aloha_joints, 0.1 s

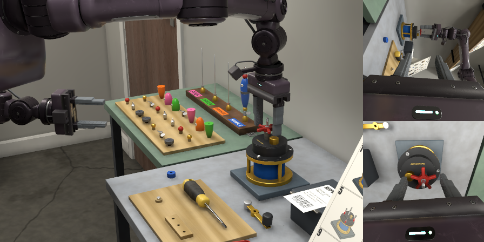R joints 99 63 -112 78 -77 7 127, 502 -449 149, -1 0 -100, 37 93 0, 68. L joints -38 14 -22 120 -34 7 82, 297 -79 160, 51 -86 0, 0 0 100, 50. Torso joints 781. Base. Camera -629 -1207 693, 69 63 -36, 67 -75 -4
[-0.666, 0.244, -0.386, 2.095, -0.587, 0.117, 1.424, 0.45, 1.725, 1.094, -1.963, 1.358, -1.340, 0.121, 2.215, 0.62, 0.781, 0.000, 0.000, 0.000]

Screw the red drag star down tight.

[-0.665, 0.244, -0.386, 2.091, -0.588, 0.119, 1.422, 0.45, 1.763, 1.084, -2.023, 1.362, -1.317, 0.142, 1.724, 0.62, 0.782, 0.000, 0.000, 0.000]
